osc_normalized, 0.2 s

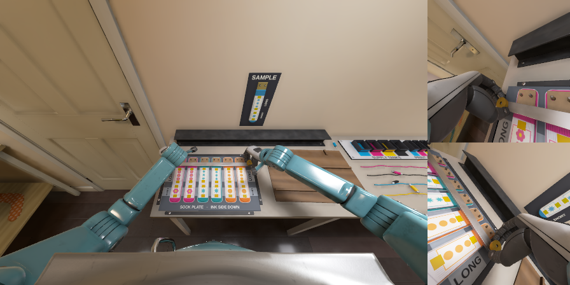R 483 -174 34, 4 2 -100, 95 30 4, 20, tips 14 29 124, 23 64 125, 6 64 125. L 483 209 34, 3 4 -100, -68 -73 -5, 19, tips 16 -29 124, 23 -64 125, 6 -63 124. Base. Head 0 50. Camera 111 -1 629, 64 0 -77, 0 -100 0

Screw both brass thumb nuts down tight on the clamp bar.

[0.004, -0.004, 0.001, 0.003, -0.002, -0.639, 0.89, 0.000, 0.016, -0.006, -0.001, -0.010, -0.003, 0.000, -0.008, -0.002, 0.000, 0.000, 0.000, 0.003, 0.002, -0.639, 0.91, 0.000, 0.000, 0.000, 0.000, 0.000, 0.000, 0.000, 0.000, 0.000, 0.000, 0.000, 0.000, 0.000, 0.000]
